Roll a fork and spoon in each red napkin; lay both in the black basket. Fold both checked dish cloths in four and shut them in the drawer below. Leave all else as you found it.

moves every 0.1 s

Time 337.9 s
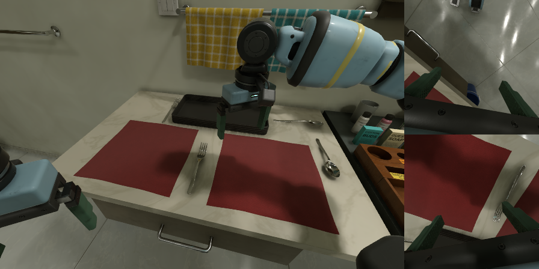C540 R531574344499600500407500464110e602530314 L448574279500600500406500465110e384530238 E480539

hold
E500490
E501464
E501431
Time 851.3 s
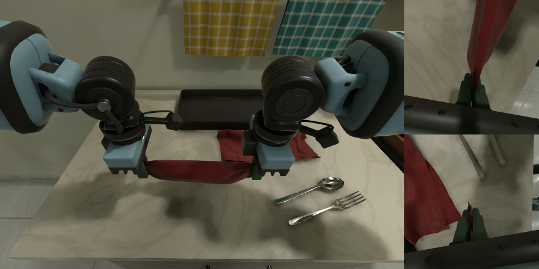C546 R536589306500600500500500400006e610524286 L473590308499600500500500400004e403515282 E500545

B501495500
B501495500
B500495500
B500496500
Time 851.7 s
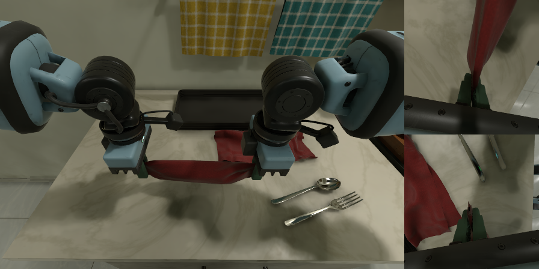C546 R536589306500600500500500400006e610524286 L473590308499600500500500400004e402515282 E500545

B501496500
B501496500
B500496500
B500497500
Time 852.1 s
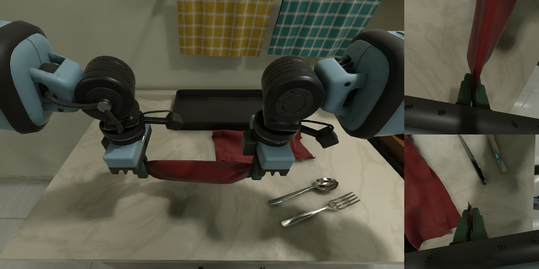C546 R536589306500600500500500400006e610524286 L473590308499600500500500400004e402515282 E500545

B500497500
B501497500
hold
B500498500
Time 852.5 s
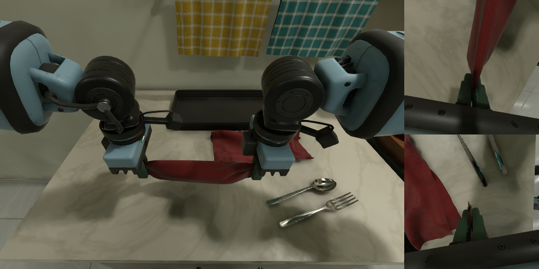C546 R536589306500600500500500400006e610524286 L473590308499600500500500400004e402515282 E500545

hold
B500498500
hold
hold
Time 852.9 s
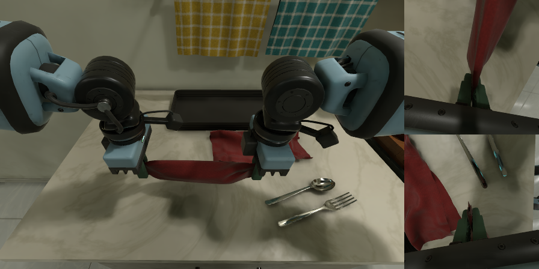C546 R536589306500600500500500400006e610524286 L473590308499600500500500400004e402515282 E500545

hold
hold
hold
B500499500
B501498500
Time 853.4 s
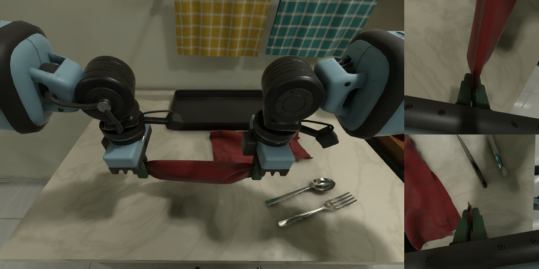C546 R536589307500600500500500400006e610524286 L473590308499600500500500400004e403515283 E500545

B501498500
B500498500
B500497500
B500497500
